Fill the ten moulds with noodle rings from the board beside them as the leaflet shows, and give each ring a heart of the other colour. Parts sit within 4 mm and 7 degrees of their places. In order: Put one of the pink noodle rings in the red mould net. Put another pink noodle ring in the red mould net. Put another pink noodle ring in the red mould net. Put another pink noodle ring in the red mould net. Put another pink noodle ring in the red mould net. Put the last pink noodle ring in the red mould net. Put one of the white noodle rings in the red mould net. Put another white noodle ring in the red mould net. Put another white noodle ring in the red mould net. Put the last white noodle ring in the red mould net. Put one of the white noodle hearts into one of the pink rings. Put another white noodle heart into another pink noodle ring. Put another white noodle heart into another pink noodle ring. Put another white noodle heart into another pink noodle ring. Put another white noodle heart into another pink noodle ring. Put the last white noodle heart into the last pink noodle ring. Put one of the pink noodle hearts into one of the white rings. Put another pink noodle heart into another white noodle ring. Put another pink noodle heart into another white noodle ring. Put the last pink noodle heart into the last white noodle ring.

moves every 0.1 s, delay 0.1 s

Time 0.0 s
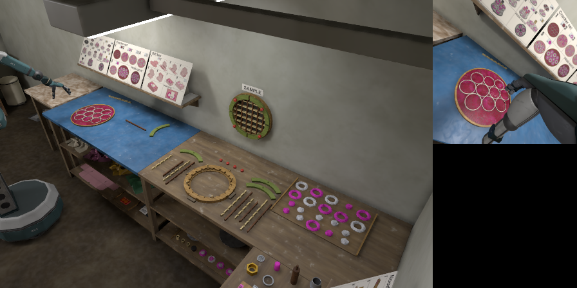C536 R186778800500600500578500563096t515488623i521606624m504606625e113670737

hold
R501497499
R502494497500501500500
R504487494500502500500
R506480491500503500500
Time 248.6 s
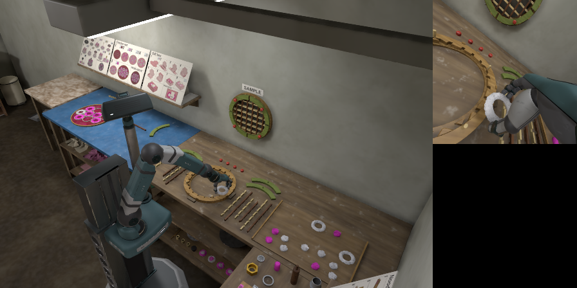C536 R497819582500600500583500555066t515507624i524588626m507588625e419709526

B458500499
B454500499
B451500499
B448500499
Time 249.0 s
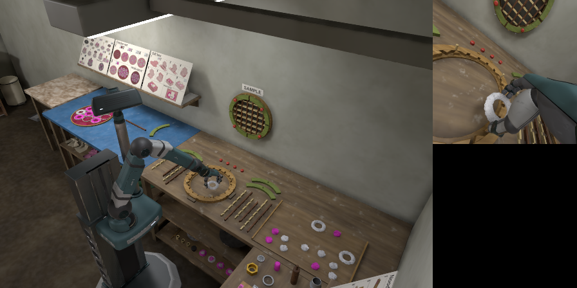C536 R482819594500600500583500555066t515507624i524588626m507588625e403709538

B446500499
B443500499
B441500500
B439500499
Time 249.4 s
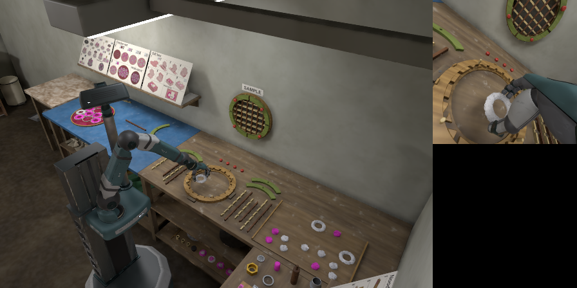C536 R463819609500600500584500555066t515507624i524588626m507588625e384709553

B436500499
B434500499
B433500499
B431500499
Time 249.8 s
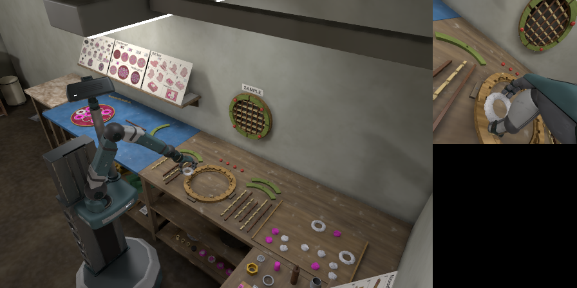C536 R438819629500600500584500555066t515507624i524588626m507588625e362709571

B429500499
B428500499
B426500499
B425500499
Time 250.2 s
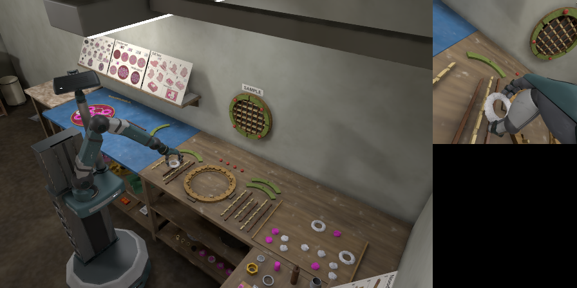C536 R416819646500600500584500555066t515507624i524588626m507588625e337709590

B425500499
B425500498
B424500498
B423500499
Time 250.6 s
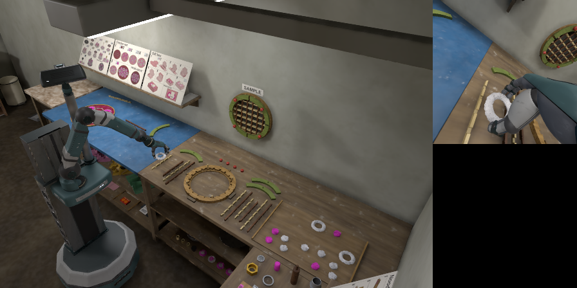C536 R391819666500600500584500554066t515507624i524588626m507588625e312709611

B423500499
B423500499
B424500499
B425500499
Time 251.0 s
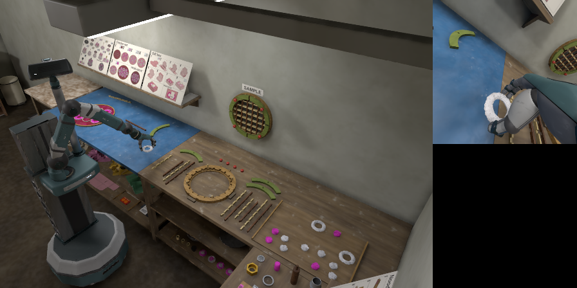C536 R365819687500600500584500554066t515507624i524588626m507588625e286709632

B425500498
B426500498
B427500499
B428500499
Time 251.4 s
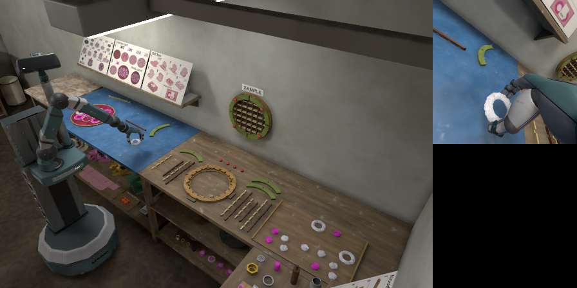C536 R338819709500600500584500554066t515507624i524588626m507588625e261709652

B430500499
B432500499
B433500499
B435500499
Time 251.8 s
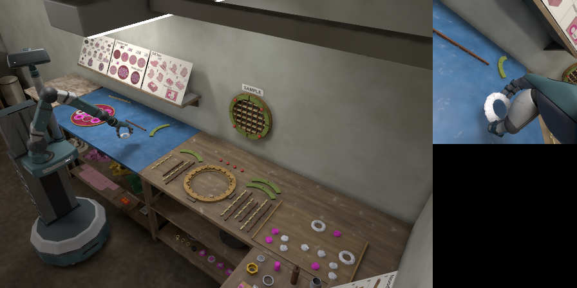C536 R315819728500600500585500553066t515507624i524588626m507588625e238709671

B437500499
B439500499
B442500499
B444500499
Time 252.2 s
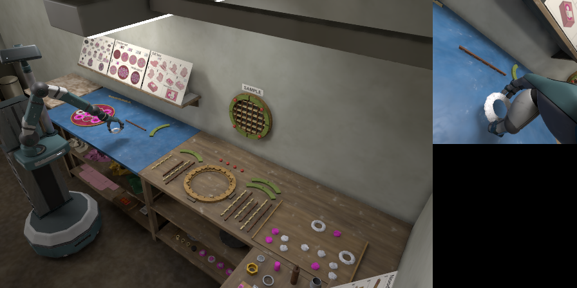C536 R297819743500600500585500553066t515507624i524588626m507588625e217709688

B447500499
B450500499
B453500499
B456500499
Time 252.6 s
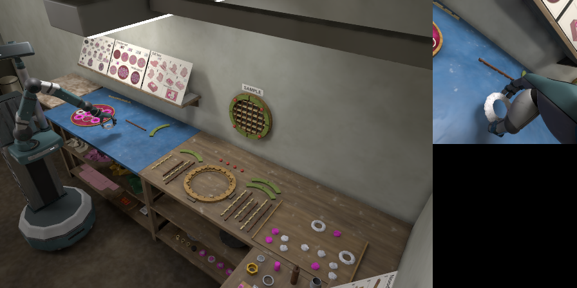C536 R280819756500600500585500553066t515507624i524588626m507588625e201709702

B458500499
B462500500
B465500500
B469500500
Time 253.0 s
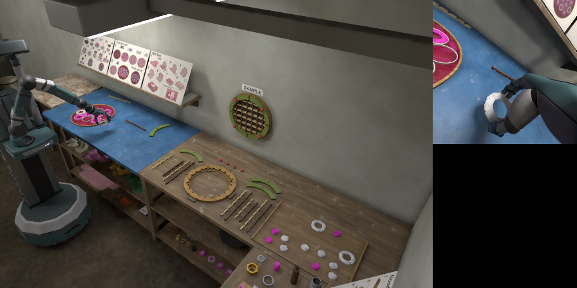C536 R268819767500600500585500553066t515507624i524588626m507588625e188709713

B472500499
B476500499
B479500500
B483500500
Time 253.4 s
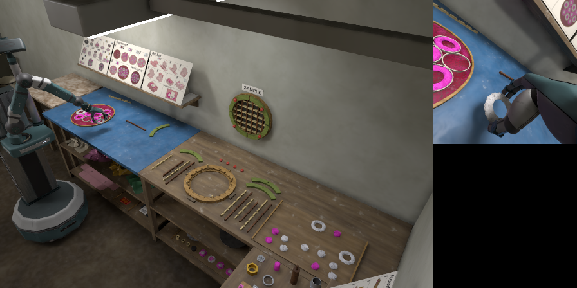C536 R259819774500600500585500553066t515507624i524588626m507588625e179709720

B487500500
B491500500
B494500500
hold
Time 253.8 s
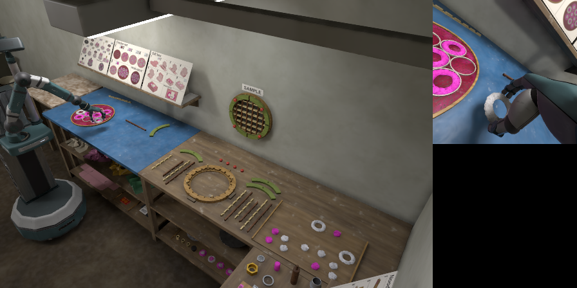C536 R256819777500600500585500553066t515507624i524588626m507588625e176709723

hold
hold
hold
R499500501500500500500
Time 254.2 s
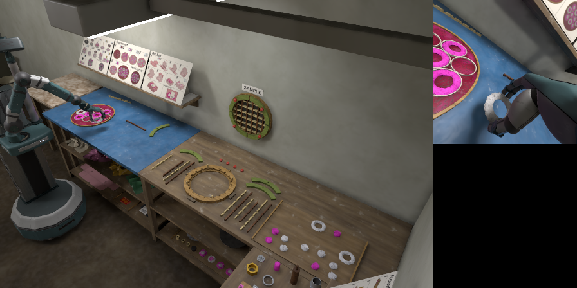C536 R256819777500600500585500553066t515507624i524588626m507588625e176709723

R498500505500499500500
R496501511500498500500
R492501520500496500500
R489502529500494500500
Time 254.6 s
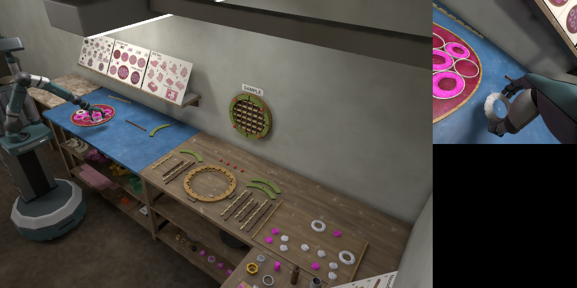C536 R254819781500600500583500556066t515507624i524588626m507588625e176710725

R485503540500491500500
R481504547500490500500
R480504550500490500500
R480503552500490500500
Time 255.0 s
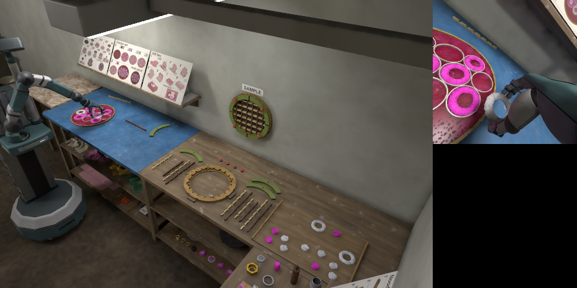C536 R246821802500600499573500568066t515507624i524588626m507588625e176713732

R479503553501490500500
R478504552501491500500
R479504552501491500500
R479505552500491500500
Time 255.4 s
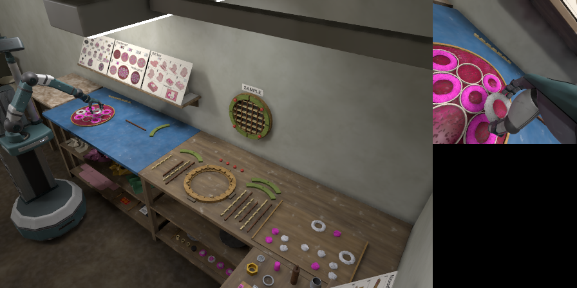C536 R237823825500600500563500578066t515507624i524588626m507588625e176718743

R480507550500492500500
R481508546501493500500
R484508538501494500500
R487509530501496500500
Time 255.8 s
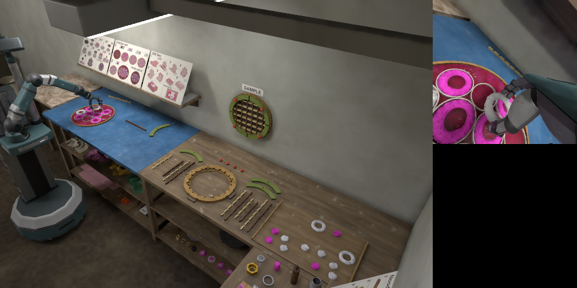C536 R230826842500600499555501584066t515507624i524588626m507588625e176726753

R491509519501497500500
R495508510
R498504504
R499501501
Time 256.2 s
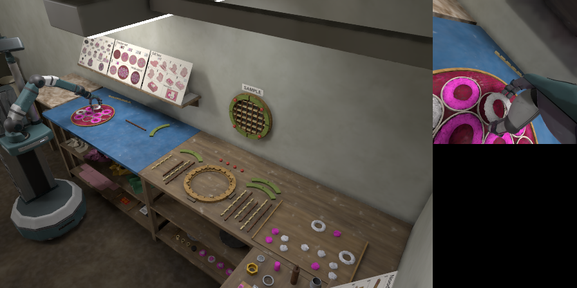C536 R228829846500600500553500585066t515507624i524588626m507588625e176729757

hold
hold
R501505503
R502510505
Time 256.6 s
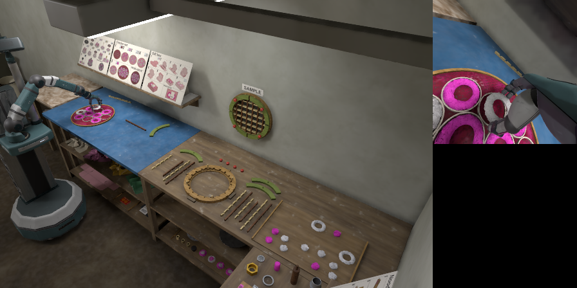C536 R228830847500600500553500585066t515507624i524588626m507588625e176730757

R503512506
R502512505
R502510504
R501509502
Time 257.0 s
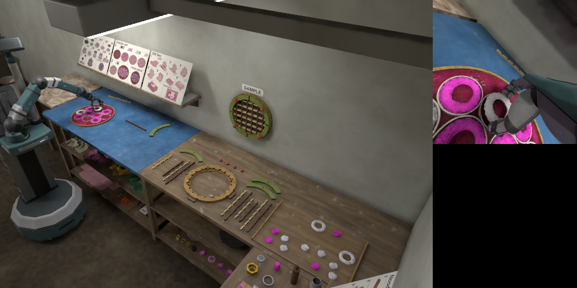C536 R229836849500600500553500585066t515507624i524588626m507588625e178734760

R500505501
R500502500
hold
hold
hold
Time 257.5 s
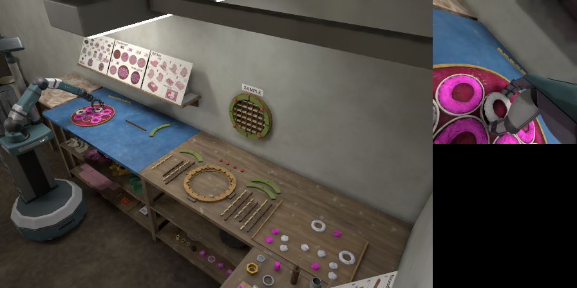C536 R229837849500600500553500585066t515507624i524588626m507588625e178735761

Rt501506500i500497500m500498500
R500498500t499500500i500499500m500499500
R500497500t500498500i500502500m500502500
R499495500t500496500i500504500m500504500
R499491499t500494500i500507500m500507500
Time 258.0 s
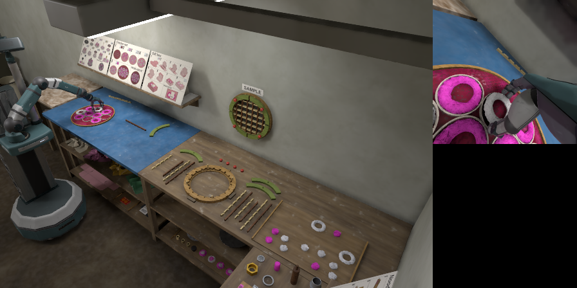C536 R229835849500600500553500585071t515504624i524590626m507590625e178734760

R500486498t500494500i500507500
R502478494t500496500i500502500m500503500
R504472487500502500500t500499500
R509472473500504500500
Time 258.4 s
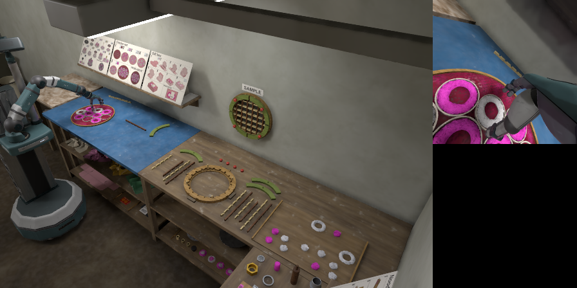C536 R230825845500600501555499584081t515499624i524594626m507595625e177729756

R513476459500506500500
R515484451500507500500
R517491448499508500500
R518496447499508501500
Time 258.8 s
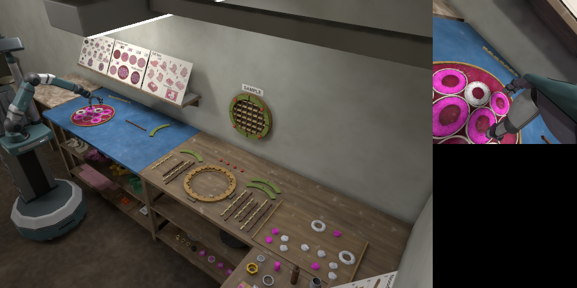C536 R236819827500600501562499578081t515499624i524594626m507595625e175719744

R518498446499509500500
R518499445499509500500
R518500446499510500500
R518501447500510500500
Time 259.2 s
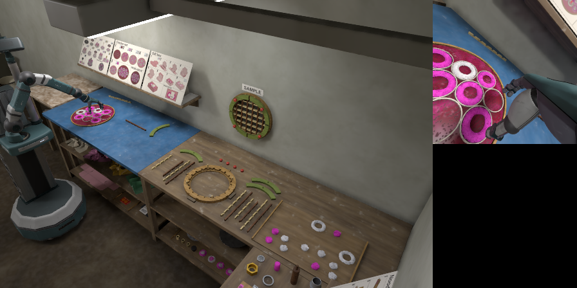C536 R244819805500600500572500569081t515499624i524594626m507595625e175713733

R517500450500509500500
R514500457499508500500
R512500465499507500500
R509500475499505500500
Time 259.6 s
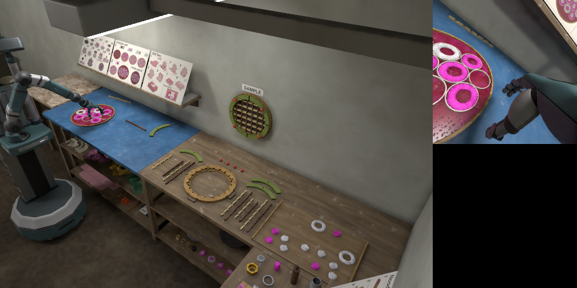C536 R250819787500600501581499559081t515499624i524594626m507595625e174710726

R506500484499503500500
R504500492
hold
hold
